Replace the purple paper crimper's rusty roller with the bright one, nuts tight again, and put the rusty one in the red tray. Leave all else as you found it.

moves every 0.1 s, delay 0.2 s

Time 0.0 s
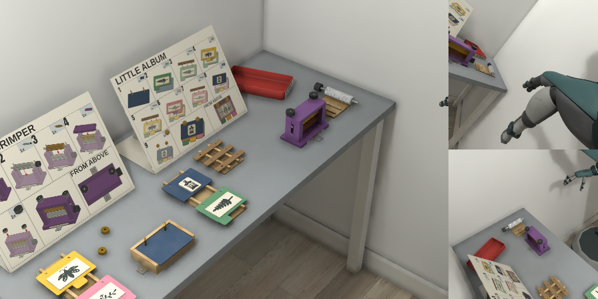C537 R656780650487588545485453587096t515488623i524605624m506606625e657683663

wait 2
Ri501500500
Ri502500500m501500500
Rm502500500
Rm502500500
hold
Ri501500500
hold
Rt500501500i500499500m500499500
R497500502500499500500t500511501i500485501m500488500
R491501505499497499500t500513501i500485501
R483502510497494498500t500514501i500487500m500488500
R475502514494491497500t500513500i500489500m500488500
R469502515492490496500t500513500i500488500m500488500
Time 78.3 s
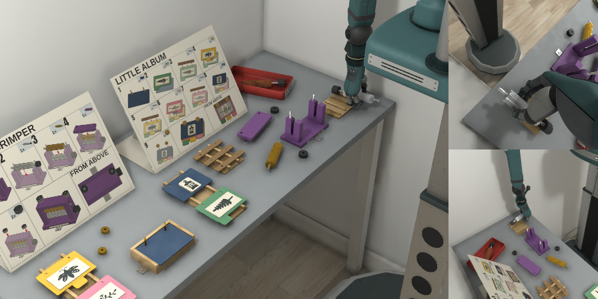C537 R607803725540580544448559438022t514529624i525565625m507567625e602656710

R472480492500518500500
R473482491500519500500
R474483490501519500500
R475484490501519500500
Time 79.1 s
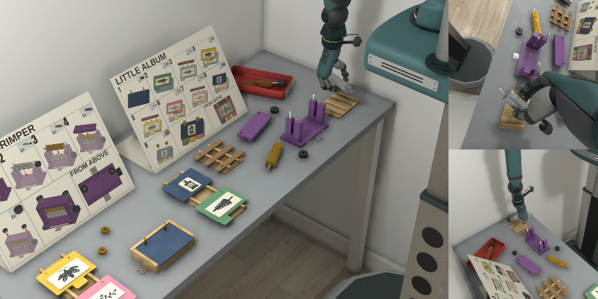C537 R586787716557580519423560477023t515529624i524566625m507567625e587642701

R481491487504518504500
R481493487505518505500
R482494487505517506500
R483495487505517506500
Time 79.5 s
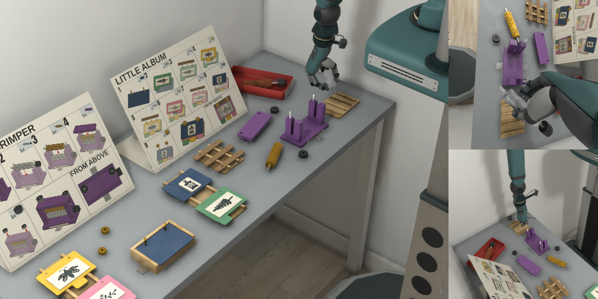C537 R578784711556582510418557498023t515529624i524566626m507567625e582638696

R484496487505516507500
R485497487505516508500
R486498486505516509500
R486499486505515510500
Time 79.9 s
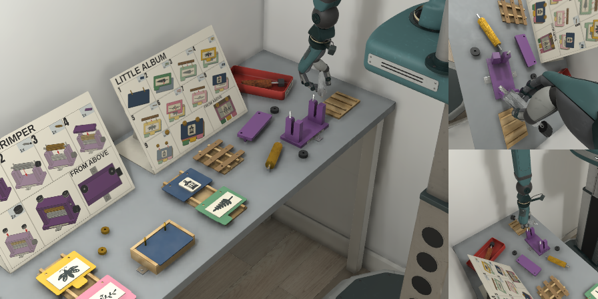C537 R570783704548588502415546526023t516529624i524566626m507566625e578636692

R487499486504515511500
R488499486503515511500
R489499485503514511500
R490500485502514512500
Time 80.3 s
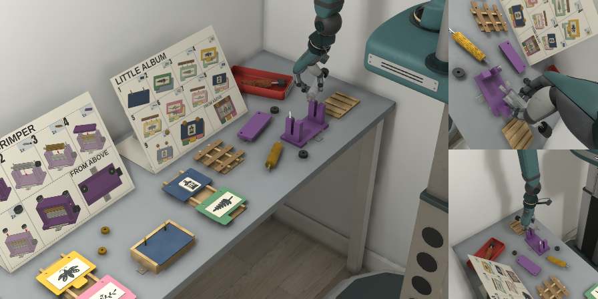C537 R564783698533594498417530547023t516529624i524566626m507566625e574636689

R490501485502514513500
R491502486501513513500
R494507490500509509500
R497511494500505505500
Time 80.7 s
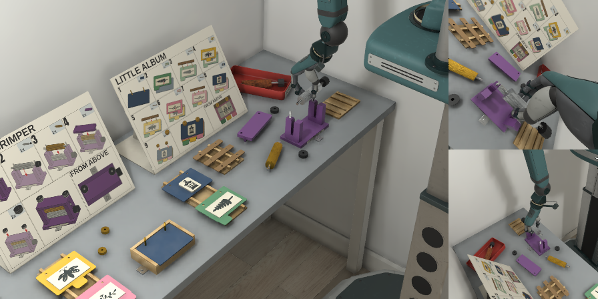C537 R559784692515599495424515563023t517529624i524566626m507566625e569639687

R499508497
hold
R500500500
hold
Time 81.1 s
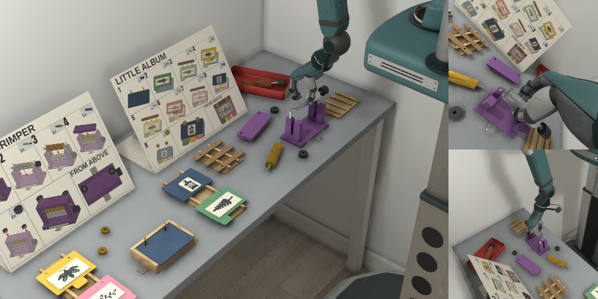C537 R559787691512599494425513565023t517529624i524566626m507566625e567644686

R501499501501500501500
R502500500505500504500
R503501499509500508500
R503502498512499511500
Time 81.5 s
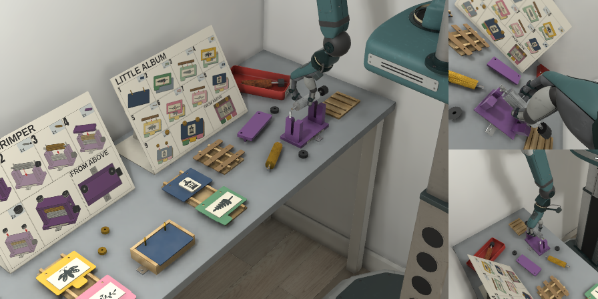C537 R559787691508600499424507565023t517529624i524566626m507566625e567645687

R503503498514499513500
R504505498514499513500
R504506498513499512500
R503508499510499509500
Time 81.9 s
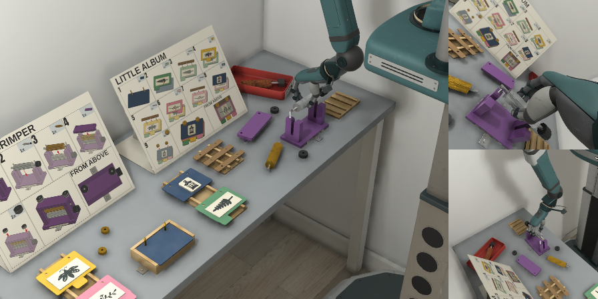C537 R559789691492598515424484563022t517528624i524566626m507566625e566658688

R501510499506500505500t501527490
R501512500
R501512500
R501512500
